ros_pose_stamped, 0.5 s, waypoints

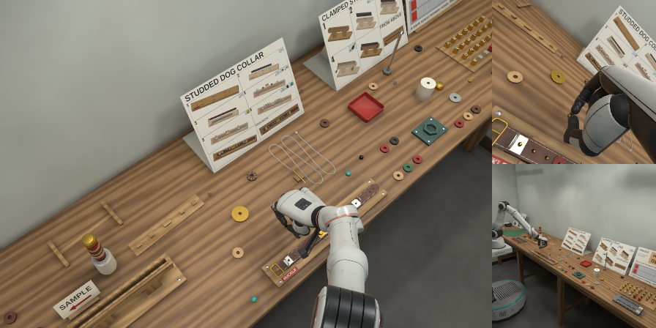R 464 -378 68, 9 -2 -100, 100 -3 9, 0, tips 24 52 155, 26 78 157, 9 64 90, -14 61 80, -31 59 72. Base. Camera 113 120 1361, 39 -36 -85, -68 -73 0
pose: {position: {x: 0.4636, y: -0.3779, z: 0.0679}, orientation: {x: 0.719, y: 0.694, z: 0.024, w: 0.037}}
gripper: {position: 0.0000}
thumb: {thumb_x: 0.0241, thumb_y: 0.0524, thumb_z: 0.1547}
index: {index_x: 0.0260, index_y: 0.0783, index_z: 0.1572}
middle: {middle_x: 0.0092, middle_y: 0.0638, middle_z: 0.0896}
ring: {ring_x: -0.0139, ring_y: 0.0610, ring_z: 0.0797}
little: {little_x: -0.0314, little_y: 0.0589, little_z: 0.0725}
base: {forward: 0.0000, left: 0.0000, turn_left: 0.000}

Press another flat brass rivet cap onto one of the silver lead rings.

pose: {position: {x: 0.3932, y: -0.3274, z: 0.0543}, orientation: {x: 0.718, y: 0.695, z: 0.022, w: 0.028}}
thumb: {thumb_x: 0.0252, thumb_y: 0.0583, thumb_z: 0.1515}
index: {index_x: 0.0270, index_y: 0.0726, index_z: 0.1545}
middle: {middle_x: 0.0091, middle_y: 0.0638, middle_z: 0.0895}
ring: {ring_x: -0.0141, ring_y: 0.0613, ring_z: 0.0795}
little: {little_x: -0.0309, little_y: 0.0589, little_z: 0.0725}
base: {forward: -0.0002, left: 0.0000, turn_left: 0.000}
